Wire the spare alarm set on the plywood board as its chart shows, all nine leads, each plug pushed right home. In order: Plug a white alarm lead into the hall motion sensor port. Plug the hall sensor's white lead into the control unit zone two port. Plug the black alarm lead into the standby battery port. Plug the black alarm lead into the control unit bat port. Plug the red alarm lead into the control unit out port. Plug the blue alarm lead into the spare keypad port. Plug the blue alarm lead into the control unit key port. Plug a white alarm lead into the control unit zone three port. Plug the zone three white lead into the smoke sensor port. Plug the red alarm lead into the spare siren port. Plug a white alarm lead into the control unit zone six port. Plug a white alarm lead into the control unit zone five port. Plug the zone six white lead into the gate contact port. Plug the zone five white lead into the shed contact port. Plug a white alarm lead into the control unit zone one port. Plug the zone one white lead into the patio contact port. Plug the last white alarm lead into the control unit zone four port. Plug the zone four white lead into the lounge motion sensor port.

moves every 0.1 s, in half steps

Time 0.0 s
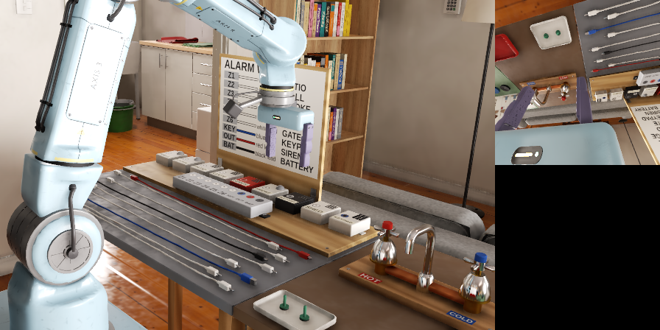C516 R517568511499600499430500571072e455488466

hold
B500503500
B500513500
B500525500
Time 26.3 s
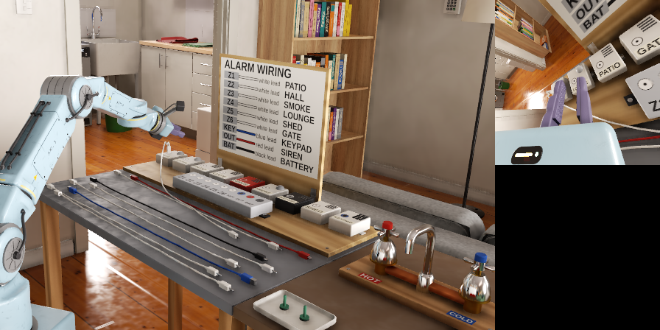C516 R454602686563545563544546423017e400556579

R523510438525538554500
R523508438524540551500
R522508443524542548500
R522508443524544548500
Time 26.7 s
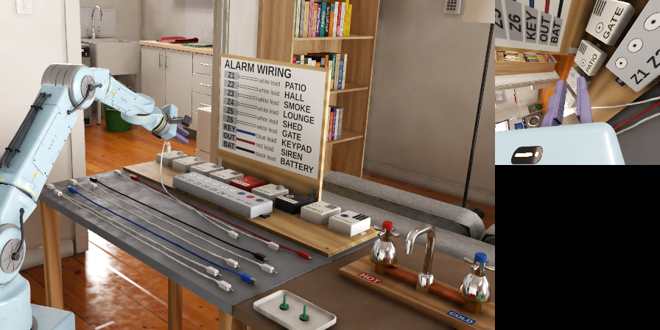C516 R459603672561558554498569428017e403548572

R522508443525546547500
R522506443524548544500
R522506443524552541500
R521504445523554538500
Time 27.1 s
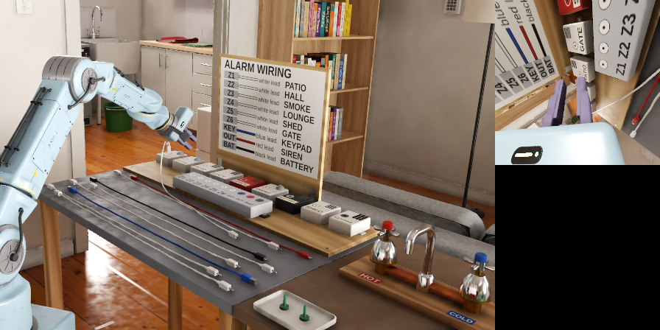C516 R464605660559568543451573452017e406543566

R521504445521554537500
R524504444521556535500
R523504446520558532500
R522504447520558532500
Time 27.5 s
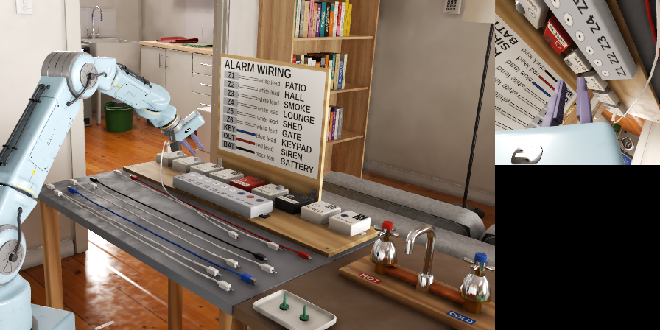C516 R468606648556577530421560492017e408540562

R523502446519560529500
R524502447520560525500
R523504448519562522500
R524504447518564521500
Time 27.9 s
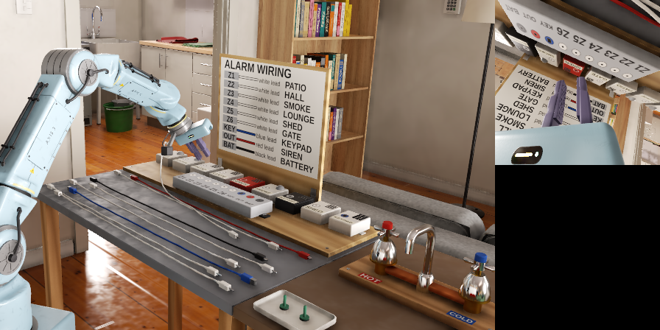C516 R474606636552584517419543539017e409539559

R524502447516564520500
R524502447515566517500e510500495
R525504445516568512500
R527506446515568510500
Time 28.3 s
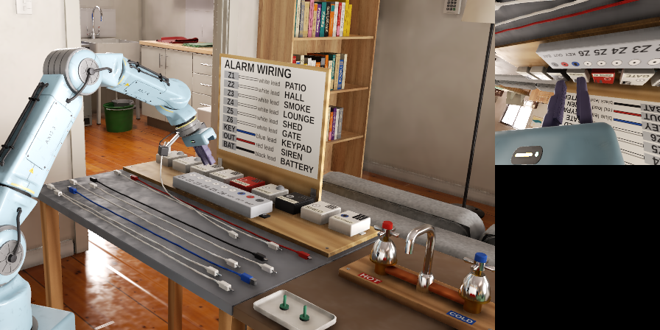C516 R479607624547588502446527580017e410538558

R527506446512566508500
R527508443513568506500
R528510442512568503500
R529512440510568499500
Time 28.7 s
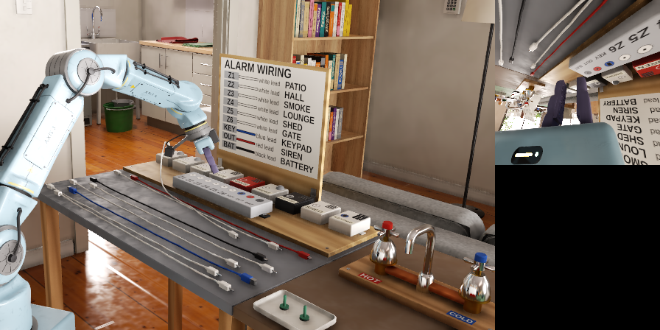C516 R485609612542590488492517598017e411539559

R529514440509568496500
R528518437510570495500
R532526435508568491500
R531534432506566490500
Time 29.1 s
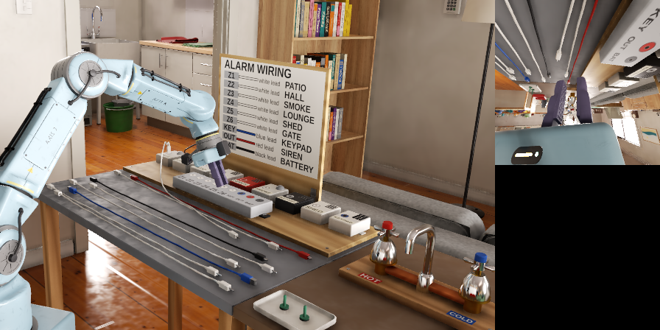C516 R492613598537589473543509590017e413542561

R531546429506562487500
R531556429504558486500
R525552445502544489500
R517536461503528492500
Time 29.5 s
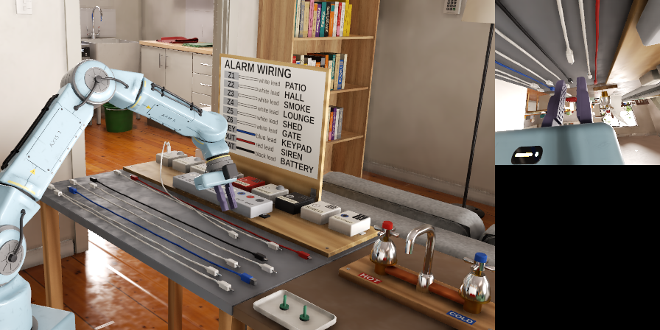C516 R498624584532587462574501567017e416546565

R508518479502514497500
hold
hold
hold
R504514498500504500500
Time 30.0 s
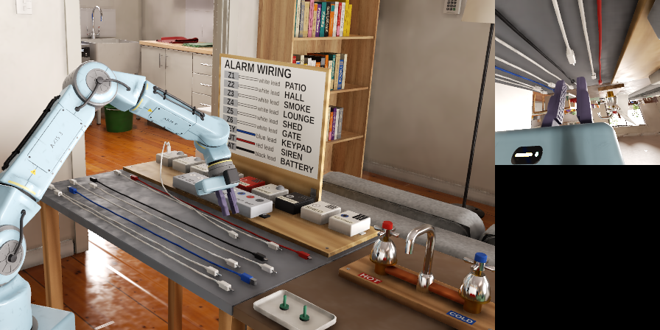C516 R498626582532587462577500564017e417547566

R507530493500508500500
R509542489500510500500
R508546488500510500500
R506542494500506500500
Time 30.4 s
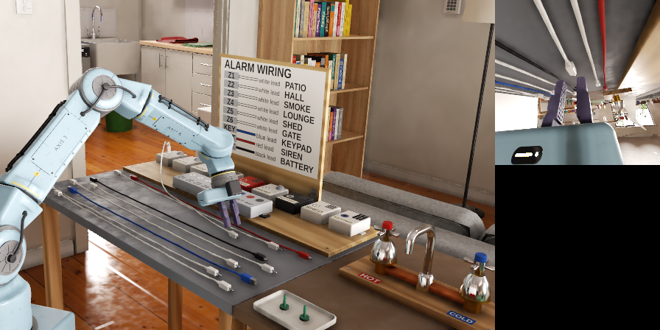C516 R500634580529587460581500558017e420552569

R502536497
R498524499
R498516499
hold
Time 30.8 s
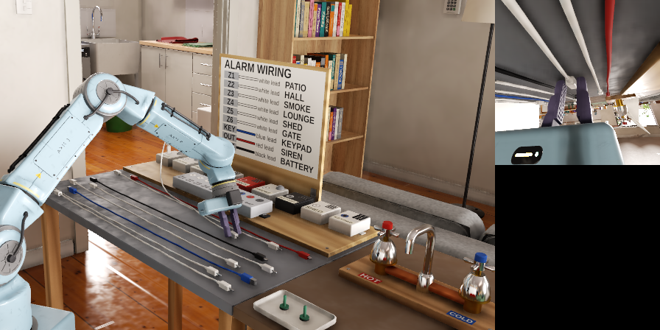C516 R500638580529587459582500558017e421554570

hold
R500504500
R499500502
R498500503
R497500505
hold
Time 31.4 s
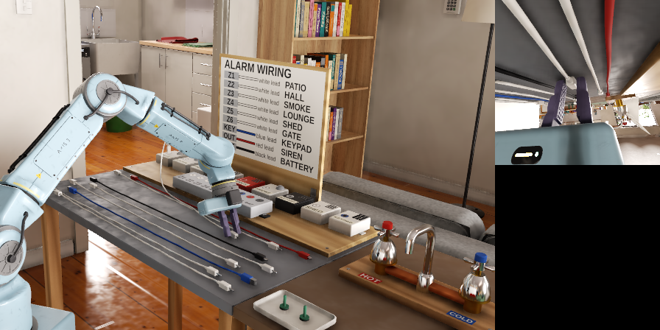C516 R500638580529587459582500558017e421554570

hold
hold
R499500502500500500483
hold
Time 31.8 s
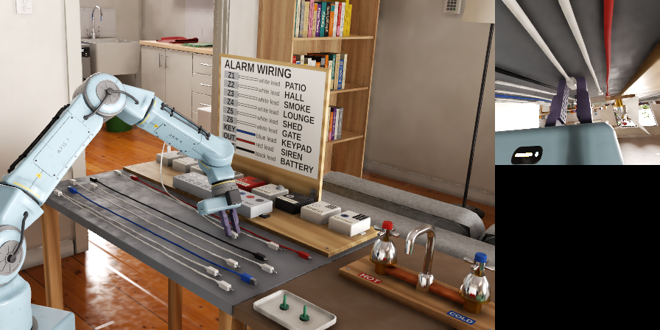C516 R500638581529587459582500558011e420554570

hold
hold
hold
hold
R500478500500494500500
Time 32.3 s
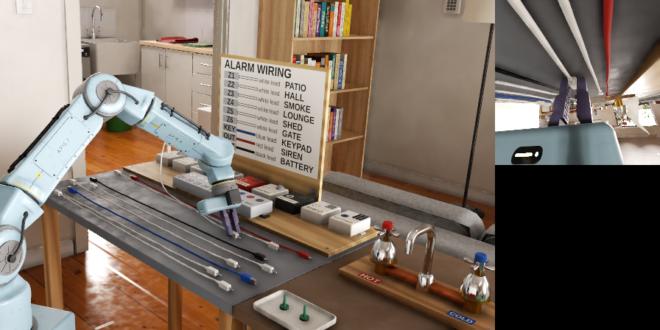C516 R500638581529587459582500558011e420554570

R498458503501486503500
R487444517501470510500
R479444534502454515500
R469446544504442519500
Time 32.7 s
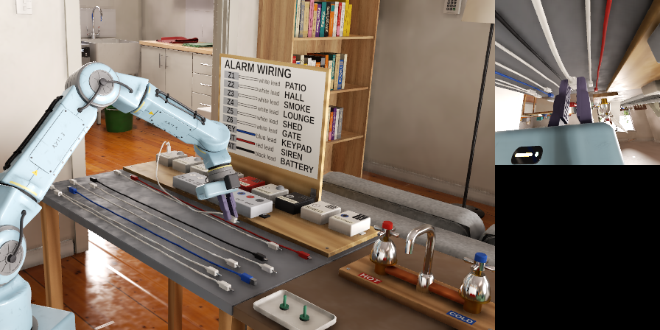C516 R497628585531589467567504574011e418546564

R466454550505436522500
R464460553506434520500e504464453
R463462555505434518500
R464466553505434515500
